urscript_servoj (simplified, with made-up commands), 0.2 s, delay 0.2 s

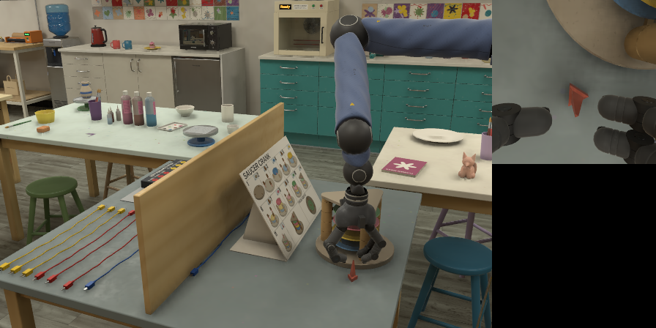R joints 94 4 -121 114 -60 -8 -17, 526 108 63, 0 0 -100, -83 -55 0, 36, tips 0 -30 159, 15 29 160, -15 28 160. Torso joints 776. Base. Camera 312 1338 786, 37 -86 -34, -92 -39 -2
servoj([1.6395, 0.0655, -2.1174, 1.9821, -1.0474, -0.1437, -0.2992])
rq_move(195)
set_thumb([0.000, -0.030, 0.159])
set_index([0.015, 0.029, 0.160])
set_middle([-0.015, 0.028, 0.160])
set_torso([0.776])
set_base([0.000, 0.000, 0.0000])

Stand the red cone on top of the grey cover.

servoj([1.5769, 0.0510, -2.1630, 1.9248, -1.0114, -0.1922, -0.3404])
set_middle([-0.015, 0.028, 0.161])
set_base([0.000, 0.000, -0.0001])
